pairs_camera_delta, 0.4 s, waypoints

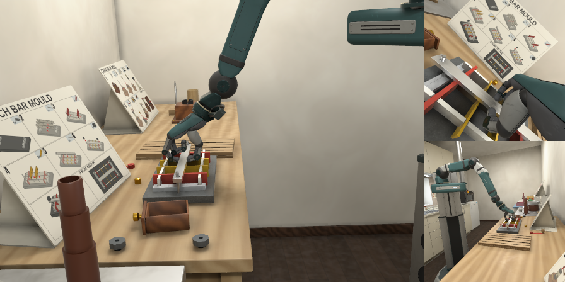R -77 60 1177, 4 97 24, -100 3 6, 8, tips 18 30 106, 19 63 108, 6 45 63. Base. Camera 412, -5 -96 -26

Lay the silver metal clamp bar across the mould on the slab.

position x=+0 y=+2 z=+1 grip=+2 thumb thumb_x=+0 thumb_y=-3 thumb_z=+1 index index_x=+0 index_y=+2 index_z=+0 middle middle_x=+0 middle_y=+0 middle_z=+0 | base forward=+0 left=+0 turn_left=+0.0
